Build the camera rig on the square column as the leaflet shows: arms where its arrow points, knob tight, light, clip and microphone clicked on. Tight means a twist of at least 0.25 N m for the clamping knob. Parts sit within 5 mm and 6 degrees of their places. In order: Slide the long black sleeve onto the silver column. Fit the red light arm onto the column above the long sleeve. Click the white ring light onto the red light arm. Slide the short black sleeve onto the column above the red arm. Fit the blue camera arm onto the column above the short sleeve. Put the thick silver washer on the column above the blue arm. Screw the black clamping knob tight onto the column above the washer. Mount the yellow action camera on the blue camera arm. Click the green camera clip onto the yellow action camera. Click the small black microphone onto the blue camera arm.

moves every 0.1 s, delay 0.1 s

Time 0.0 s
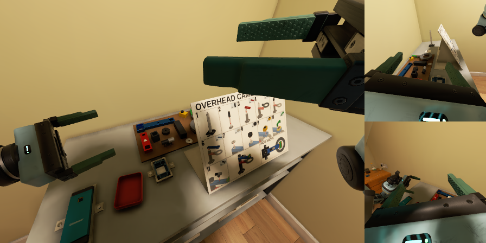C537 R511503290414508551549481585110e602556286 L451547306576506565558538428110e381603230 E499537

hold
R500498500 L500498500
R500493499e500493499 L500493500e497491499
R500486499e500487498 L500486500e495483497
R500480499501500500500e500482497 L500480499e495477497
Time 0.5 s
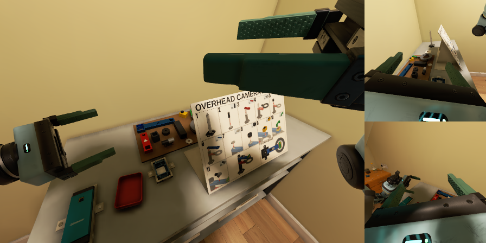C537 R511503290414508551549481585110e602557286 L451546306576506565558538429110e380603230 E499537

R500476499e499478498 L500476499501500500500e495474500
R500473499e499474499 L500472500e495473503
R500475499e500476498 L500475500e497475502
R500478500e501480496 L500478500e498477499
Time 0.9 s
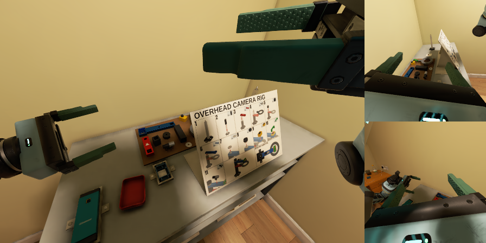C537 R511500292414507551549480585110e602555288 L451544309576505565558539429110e378600234 E499537

R500480500e501481495 L500479500e499478498
R500479499e501480495 L500479500e499477498
R500479499e501480495 L500479499e499477497
R500478500501500500500e501480494 L500479499e500477496
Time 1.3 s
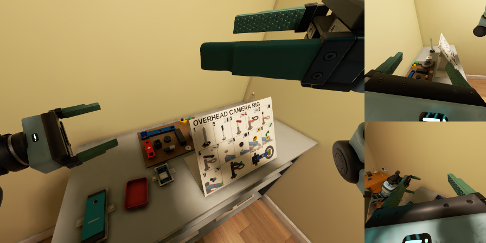C537 R511501294414507551549480585110e602557289 L451545311576505565558539429110e377601236 E499537

R500478500e501480493 L500478500e500476496
R500478500e502480492 L500478500e500475496
R500478500e502479491 L500478500e500475495
R500479500e502481490 L500479500e500475494
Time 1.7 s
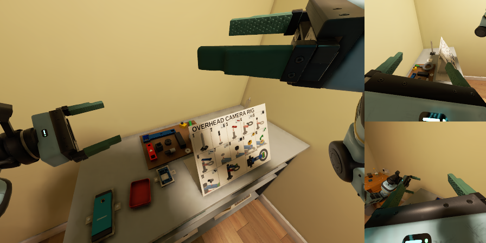C537 R511502299414507551549479585110e602559291 L451546316576505565558539429110e377601239 E499537

R500481501e502483489 L500482500e500475492
R500487502499500500500e503488486 L500488501e501478488
R500495503498500500500e503495487 L499495502499500500500e501484488
R500501503 L500501502e500493493
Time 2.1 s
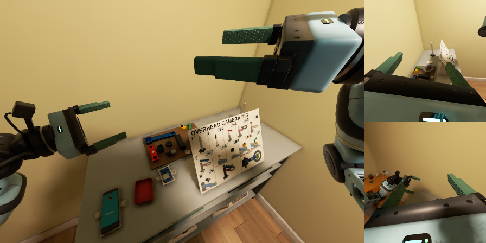C537 R510506306414507551549480585110e603563293 L451550323576505565558539429110e377602243 E499537

L500504501
hold
hold
R500498499 L500498499500500500500
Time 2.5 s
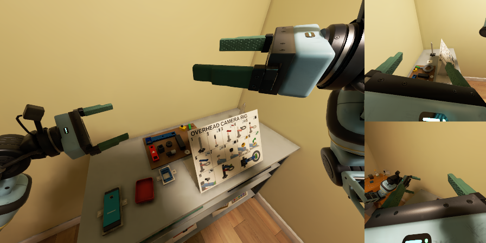C537 R510508308414508551549481585110e604564292 L451553324576506565558538428110e377602241 E499537

hold
L501500500499500500500
L502503501497501501500
L504507501495502502500
L505511501493502503500e493490505
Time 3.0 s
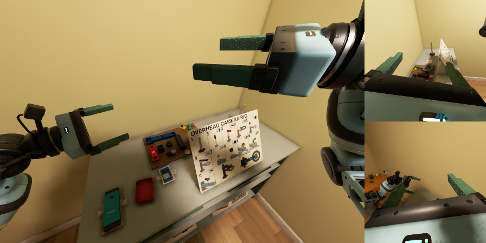C537 R510508308414508551549481585110e604564292 L451553324576508564558537427110e377601242 E499537

L506515501490503503500e490486505
L505519502487503504500e489484507
L504523502485502505500e489482507
L501527501483502507500e487479507
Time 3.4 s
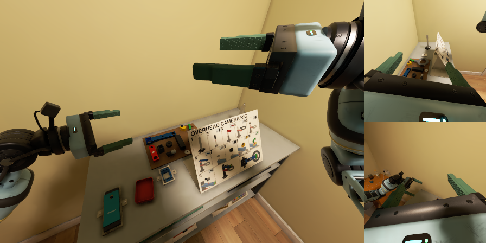C537 R510508308414508551549480585110e603564292 L454559325578521559553529420110e373596244 E499537

L497530500481501508500e486475506
L492534499478499508500e486473504
L485535498477496509500e485471503
L477538497475493511500e484469501
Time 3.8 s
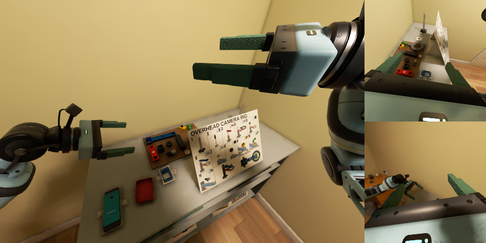C537 R510508308414508551549481585110e603564292 L453573325575544549550510414110e368586247 E499537

L469539494473491511500e485468498
L461536492473488511500e486467495
L453536489472485512500e486467492
L446532485472482512500e487467489
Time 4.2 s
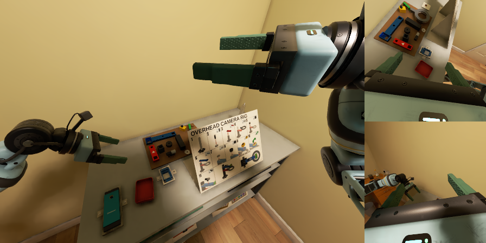C537 R510508308414508551549480585110e603564292 L440589323560572535561486422110e361572246 E499537

L440527481473479511500e488468484
L437524477474477510500e489470480
R500500500 L434520471474475509500e491472478
L434515466474473508500e492475475
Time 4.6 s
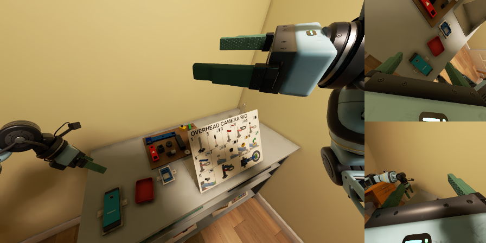C537 R510508308414508551549481585110e604564292 L412603314537592513587471460110e355555236 E499537

L437511462475472507500e494479475
L440508458476471506500
L445506455478471505500
Re500499500 L451505452479472504500e498487469
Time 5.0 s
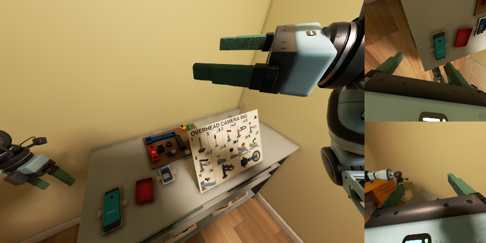C537 R510508308414508551549480585110e603564292 L388607299528596495596472504110e353549227 E499537

L459503452481473502500e499491470
L465502452482473500500e500497470
L471503453483475499500e502498472
L478503457485478498500e503498474
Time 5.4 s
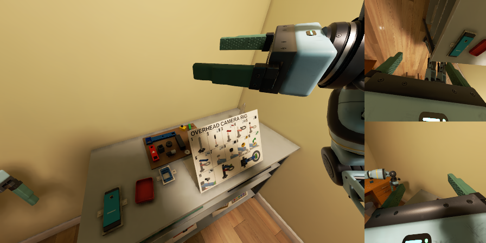C537 R510508308414508551549481585110e604564292 L369609279531593479585482550110e353545214 E499537

L484503460486480498500e503501478
L488502466488483498500e503503480
L491502471490486497500e503503484
L494503475491488497500e503503486
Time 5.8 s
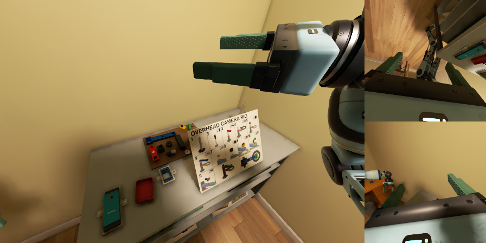C537 R510508308414508551549480585110e604564292 L361610261542586472565493575110e354545203 E499537

L496502480493490498500e503502488
L497501486495493499500e502501492
L499502491497496499500e501502496
hold
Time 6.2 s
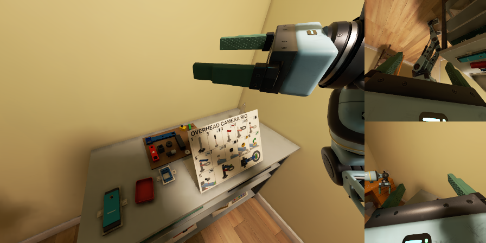C537 R510508308414508551549481585110e604564292 L359611252549582470553500585110e355545198 E499537

hold
hold
hold
B500499499
B502496496
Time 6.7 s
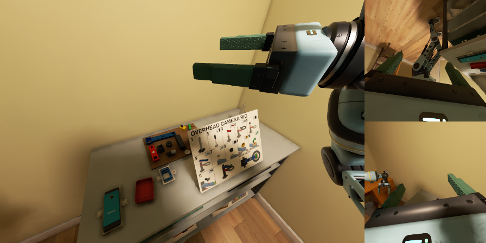C537 R510508308414508551549481585110e604564292 L359612251550581470551500586110e355546197 E499537

B505491490
L501499501499500500500 B508484483
B511478477
L502499501500500500500 B513473473
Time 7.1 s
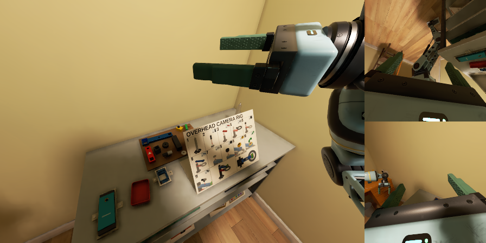C537 R510508308414508551549480585110e604564292 L359612252550581470551500586110e356546198 E499537

B514470469
B516467465
B517465463
B517464462
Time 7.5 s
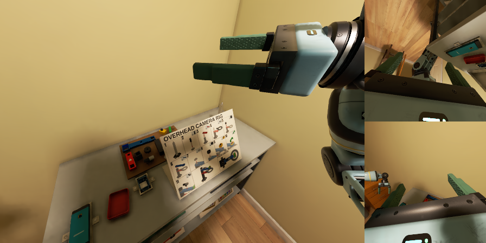C537 R510508308414508551549480585110e604564292 L359612252551581470551500586110e355546198 E499537

B517464462
B516465464
B515468466
B514472470
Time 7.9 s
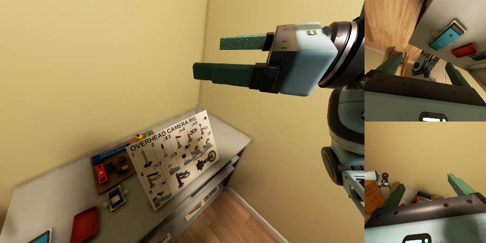C537 R510508308414508551549481585110e603564292 L359611251550581470551500586110e355546197 E499537

B512476474
B509480479
B507486485
B504492492
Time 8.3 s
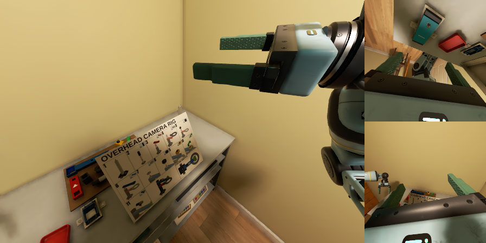C537 R510508308414508551549481585110e603564292 L359611251550581470551500586110e355546197 E499537

B503496495
B509494490
B519487478
B531479465
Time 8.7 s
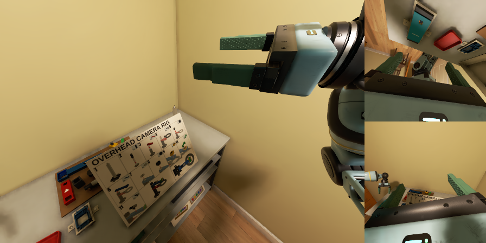C537 R510508308414508551549480585110e604564293 L359612252551581470551500586110e356546198 E499537

B539472456
B546467448
B548465445
B547465446
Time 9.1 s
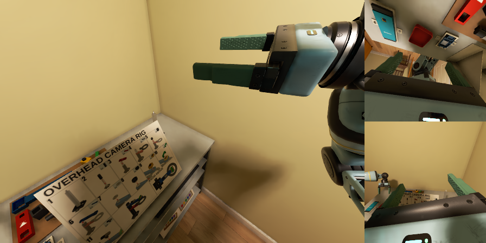C537 R510508308414508551549480585110e607564293 L359612252551581470551500586110e357546203 E499537

B543468450
B536473458
B527480469
B516488481
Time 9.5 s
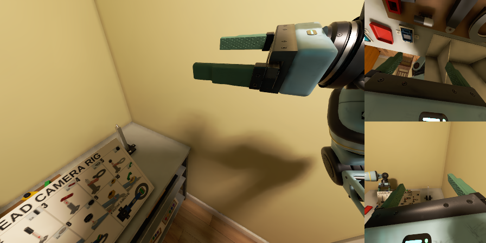C537 R510508308414508551549481585110e605564292 L359611251550581469552500586110e355546199 E499537

hold
hold
hold
hold
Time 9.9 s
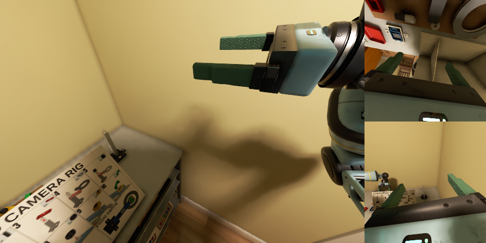C537 R510508308414508551548481585110e603564292 L359611251550581470551500586110e355546197 E499537

hold
hold
hold
hold
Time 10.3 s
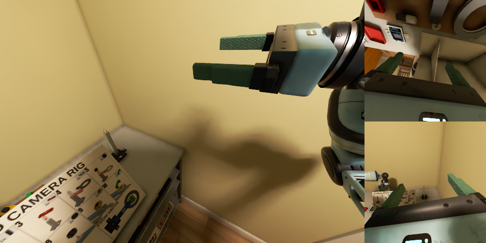C537 R510508308414508551549481585110e603564292 L359611251550581470551500586110e355546197 E499537

hold
hold
E504500
E521502
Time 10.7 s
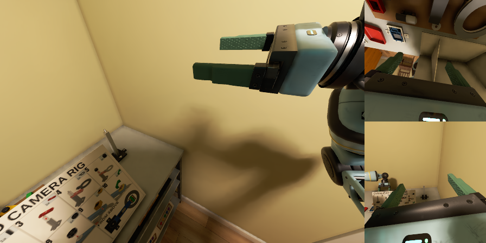C537 R510508308414508551549480585110e604564292 L359612251550581470551500586110e355546197 E499537

E551505
E585509
E615512
E634514
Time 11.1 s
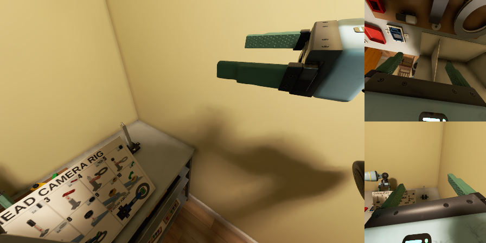C538 R524508305424508565563480575110e613563273 L365611276544581461566500576110e352545223 E509538

E640514
E632513
E610511
E577508
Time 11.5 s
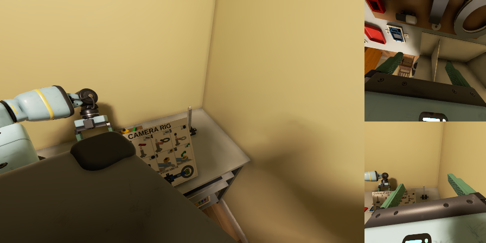C542 R565506275478508597595480523110e617562196 L421610347512581442598500521110e378544313 E546542

hold
hold
hold
hold
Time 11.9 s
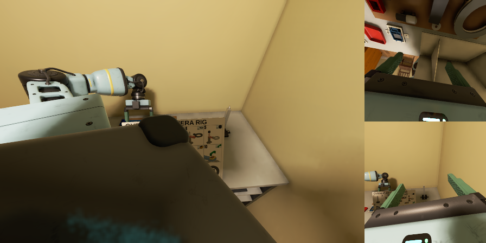C543 R573506261498508600598480503110e608561174 L445609360501581441600500501110e397543335 E557543

hold
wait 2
L500505504500500500460
L501512510500500500460
L501524518500500500460
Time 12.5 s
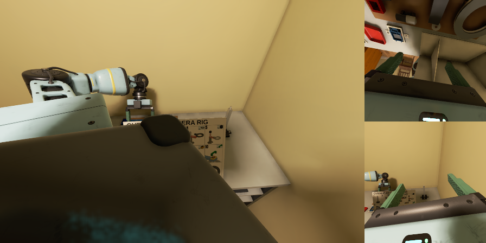C543 R573506261499508600598480503110e608561173 L446610361501581441600500501103e398544336 E557543

L501533525501500500465
L502537528
L502535527
L501527521
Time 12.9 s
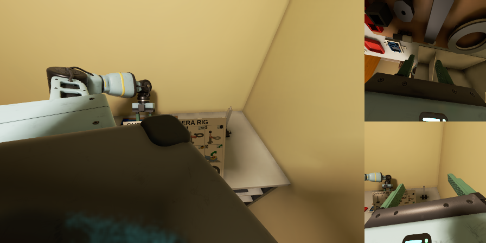C543 R573506261499508600598480503110e608561173 L447625372501581441600500501053e411546347 E557543

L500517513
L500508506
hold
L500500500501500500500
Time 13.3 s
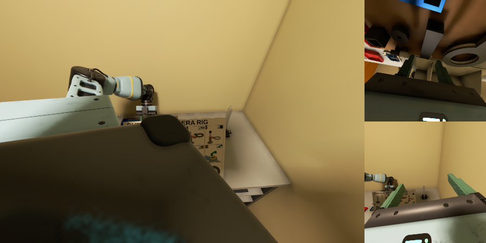C543 R573506261499508600598480503110e608561173 L447631377500581442600500501053e416548350 E557543

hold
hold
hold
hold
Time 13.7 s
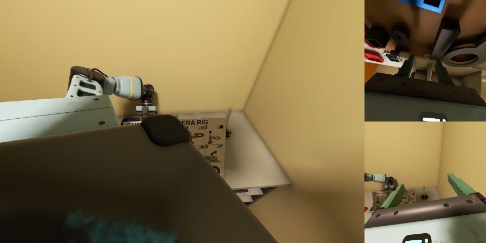C543 R573506261499508600598480503110e608561173 L447631377500582442600500501053e415548350 E557543

L501508500500501500500
L501517500
L501525500
L500527501
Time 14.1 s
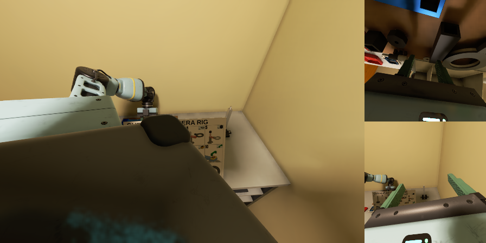C543 R573506261499508600598480503110e608561173 L448636378500581442600499500053e419549352 E557543

L500525501
L499528501
R500501508 L500504505499500500500
L500504505500500501500
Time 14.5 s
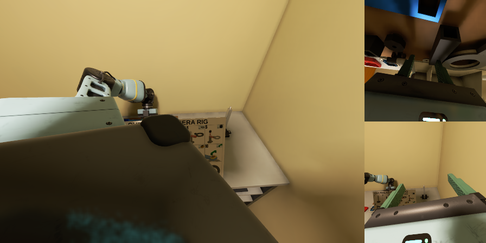C543 R573506261499507600598481503110e608562175 L448637380504580440600494500053e421550354 E557543

hold
hold
hold
hold
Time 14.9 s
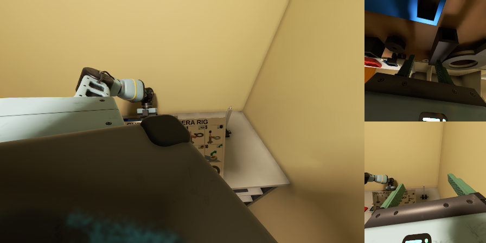C543 R573506261499507600598480503110e608562174 L447637379504580440600494500053e420550353 E557543

L500503501
L500502500
L500501500
L500500500
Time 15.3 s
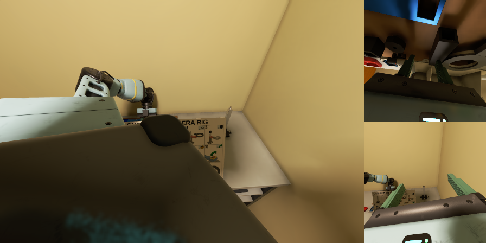C543 R573506261499508600598480503110e608562173 L448637379504580440600495500053e420550352 E557543

L499499500
hold
hold
L500497500
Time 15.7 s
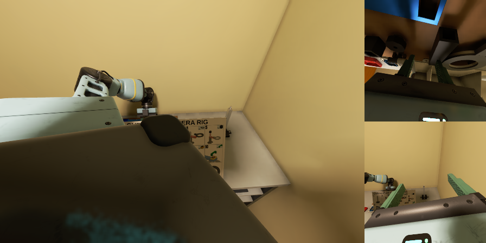C543 R573506261499508600598480503110e608562173 L447636379503580441600496500053e419549352 E557543

L500492500
L500484500
L500475500
L501474500
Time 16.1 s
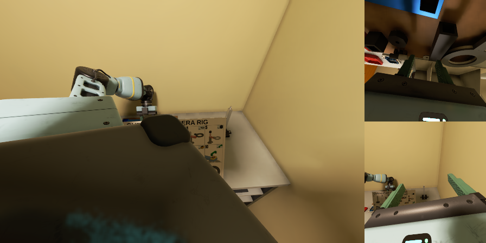C543 R573506261499508600598480503110e608562173 L447629379504581441600496500053e416548350 E557543

L500481500
L500489500
hold
hold
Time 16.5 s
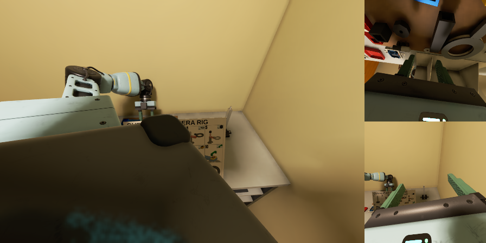C543 R573506261499508600598480503110e608562173 L447624379503581441600496500053e414546349 E557543

L500500499
hold
L500500500
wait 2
L500508499500500501500
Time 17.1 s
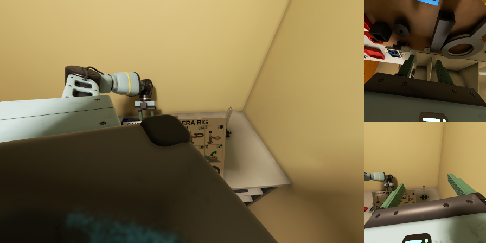C543 R573506261499508600598480503110e608562173 L447624379503580441600496500053e414546349 E557543

L500517499
L500528498501500502500
L500535498502500503500
L500534498502500503500
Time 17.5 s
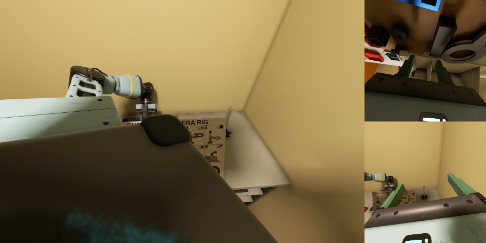C543 R573506261499508600598480503110e608562173 L447631378502581441600497500053e416548350 E557543

L500527500
L499526500
L499528500
L500503504499500501500
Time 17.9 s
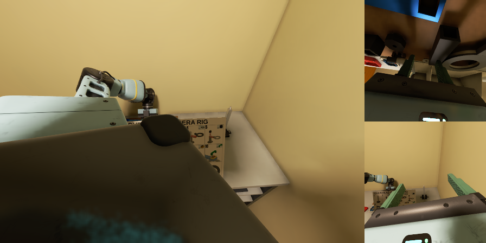C543 R574506261499507600598481503110e608562175 L448637380504581441600495500053e421550355 E557543

L500503504500500502500
hold
hold
hold
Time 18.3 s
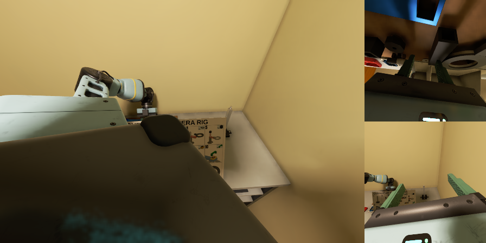C543 R573506261499508600598480503110e608562173 L448636378505580440600494500053e420550352 E557543

L500503501
L500502501
L499501501
L499500501
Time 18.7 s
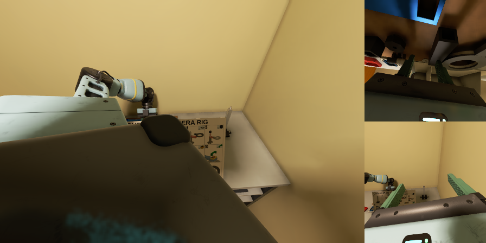C543 R573506261499508600598480503110e608562173 L448637379504580441600496500053e420550352 E557543

L499499500
hold
hold
L500497500
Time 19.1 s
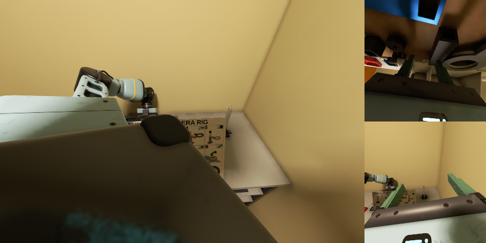C543 R573506261499508600598480503110e608562173 L447636379503581441600496500053e419549352 E557543

L500492500
L500484500
L500475500
L501474500
